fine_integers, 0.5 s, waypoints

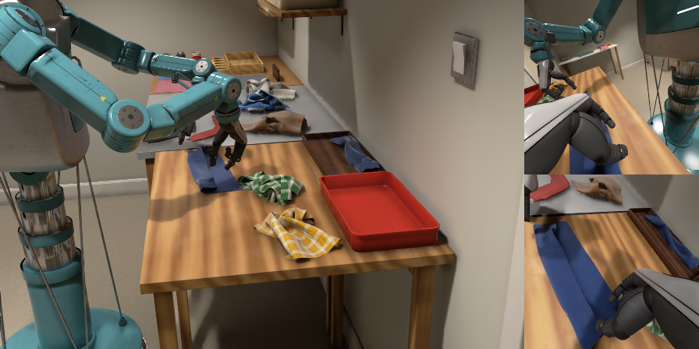R 494 -126 65, -46 -3 -89, 80 41 -44, 21, tips 15 22 124, 15 72 125, 7 44 74. L 406 128 67, -41 2 -91, 5 100 0, 21, tips 15 -21 125, 15 -72 125, 6 -43 74. Base. Camera 338 -1583 603, 17 92 -37, 98 -19 -3
49440,-12625,6502,-14690,-22957,4016,2060,1484,2224,12429,1512,7172,12544,652,4397,7386,40559,12756,6690,-676,-27222,-156,2115,1503,-2148,12456,1512,-7203,12520,592,-4322,7425,0,0,0

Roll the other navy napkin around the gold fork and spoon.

50242,-12338,7136,-8625,-28258,1089,2111,1499,2182,12427,1504,7208,12542,644,4358,7407,44524,12738,7530,177,-29146,32,2114,1510,-2126,12455,1456,-7148,12506,568,-4345,7425,1,-1,0
